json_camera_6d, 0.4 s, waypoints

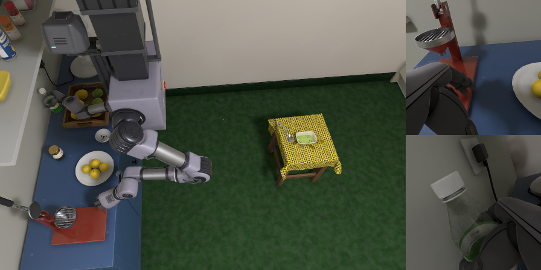R -889 -186 1749, -86 39 33, -22 -87 45, 28, tips 15 21 123, 22 63 123, 5 65 125, -13 74 121, -35 78 110. L -452 287 1473, -20 13 97, 87 -43 24, 96, tips 15 9 124, 26 -102 125, 5 -103 125, -16 -102 122, -39 -99 105. Base. Camera 2291, -1 -50 -87
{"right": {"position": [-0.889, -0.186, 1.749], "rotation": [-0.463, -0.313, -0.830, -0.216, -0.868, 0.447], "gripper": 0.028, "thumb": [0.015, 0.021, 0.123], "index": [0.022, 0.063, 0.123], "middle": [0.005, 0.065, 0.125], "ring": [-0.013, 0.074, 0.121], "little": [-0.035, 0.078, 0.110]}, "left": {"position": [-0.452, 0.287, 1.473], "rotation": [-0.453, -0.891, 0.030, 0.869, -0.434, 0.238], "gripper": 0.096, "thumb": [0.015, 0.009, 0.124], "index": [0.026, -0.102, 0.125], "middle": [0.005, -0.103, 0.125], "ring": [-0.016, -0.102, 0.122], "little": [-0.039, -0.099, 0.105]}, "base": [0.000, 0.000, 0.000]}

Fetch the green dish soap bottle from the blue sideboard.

{"right": {"position": [-0.885, -0.201, 1.727], "rotation": [-0.463, -0.312, -0.829, -0.216, -0.868, 0.447], "gripper": 0.013, "thumb": [0.017, 0.044, 0.117], "index": [0.021, 0.054, 0.121], "middle": [0.005, 0.056, 0.121], "ring": [-0.013, 0.070, 0.121], "little": [-0.034, 0.078, 0.110]}, "left": {"position": [-0.452, 0.287, 1.473], "rotation": [-0.453, -0.891, 0.031, 0.869, -0.434, 0.238], "gripper": 0.096, "thumb": [0.015, 0.009, 0.124], "index": [0.025, -0.102, 0.125], "middle": [0.005, -0.103, 0.125], "ring": [-0.016, -0.102, 0.122], "little": [-0.040, -0.099, 0.105]}, "base": [0.000, 0.000, 0.000]}
